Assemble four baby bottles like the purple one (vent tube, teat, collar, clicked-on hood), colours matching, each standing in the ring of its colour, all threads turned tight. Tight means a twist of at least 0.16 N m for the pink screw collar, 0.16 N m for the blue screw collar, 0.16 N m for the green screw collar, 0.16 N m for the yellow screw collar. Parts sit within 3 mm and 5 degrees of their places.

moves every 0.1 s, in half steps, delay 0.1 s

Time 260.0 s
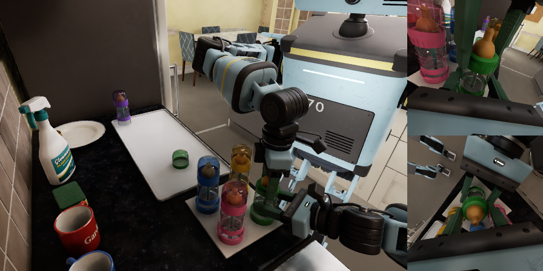C531 R538602357499600500483500401057e504538426 L537613361428527564566501575056e654600323

R500500500500498500500 L500500500500500500500
hold
hold
hold
hold
R500500500500498500512
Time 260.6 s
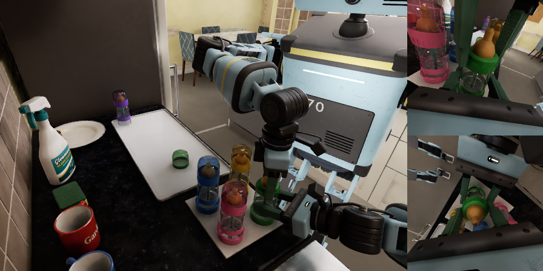C531 R538602357498600500483500401057e504538426 L537613361427527563566501575056e654600323

hold
hold
R500500500500498500500
hold
R500490500
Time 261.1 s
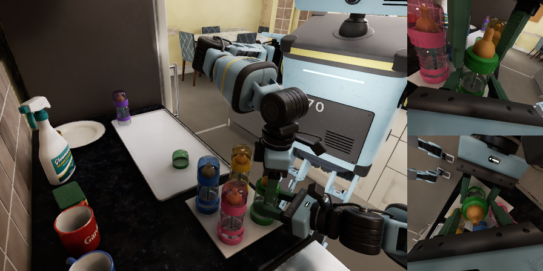C531 R538602357498600500485500401069e504538426 L537613361428527564566501575056e654600323

R500478500
R500456500500500500503
R498436502
R493430507500498500500
R482438516500496500500
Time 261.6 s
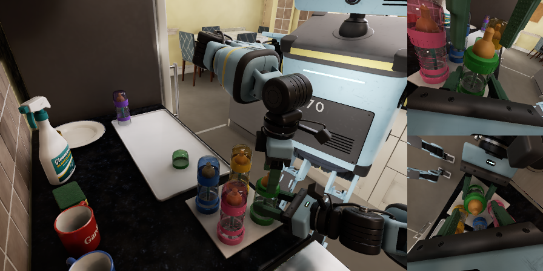C531 R538590357499600500485500401072e505532427 L537613361428527564566501575056e654600323

R463456534500492500500
R443474554500488500500
R429488566500486500500
R425496570502484500500
R425500572502484500500
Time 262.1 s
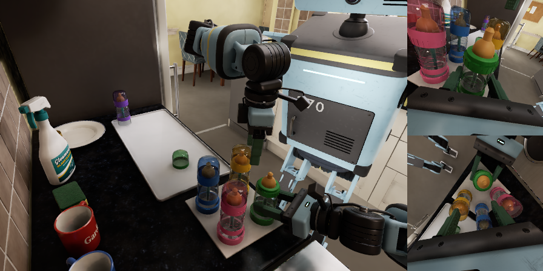C531 R522582372499600500497500400072e494530444 L537613361428527564566501575056e654600323

R425502570500484500500
R425510570500484500500
R429524568502484500500e473516581
R432540564502484500500
R436552559500486500500
